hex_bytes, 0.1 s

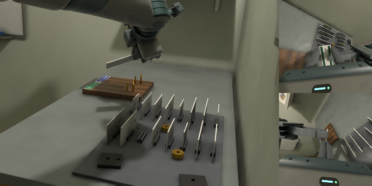R 2 159 875, -9 51 85, 41 80 -44, 1. L 33 149 905, 41 81 -43, 9 -51 -86, 50. Base. Camera 338, 2 30 95, 100 -6 0

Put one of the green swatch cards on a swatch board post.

800800800800800800D34800800800800800800A8C800800800
